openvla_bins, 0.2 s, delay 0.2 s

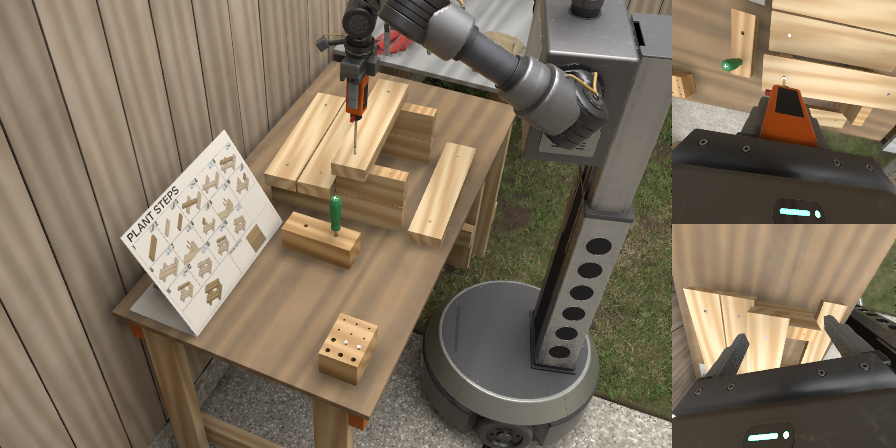R 198 -478 1956, -1 72 70, 100 -3 4, 106. L 50 -296 1671, -1 71 70, 40 -64 66, 42. Base. Camera 1338, 0 -72 -70

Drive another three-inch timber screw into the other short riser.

128 128 128 128 128 128 245 129 129 128 128 128 128 60 128 128 128
